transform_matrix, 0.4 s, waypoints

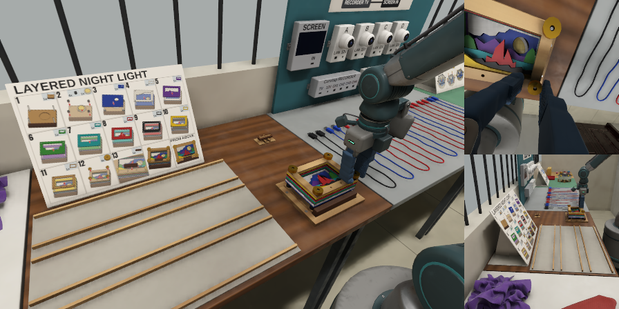R 368 -60 83, 3 -14 -99, 27 -95 14, 33. Base. Camera -65 399 503, 78 -21 -59, -22 -97 5
matrix: 0.962 0.272 0.029 0.368 0.273 -0.952 -0.139 -0.060 -0.010 0.142 -0.990 0.083; gripper: 0.033
base: 0.000 0.000 0.000

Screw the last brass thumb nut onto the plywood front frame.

matrix: 0.650 0.754 0.099 0.375 0.760 -0.642 -0.098 -0.058 -0.011 0.139 -0.990 0.083
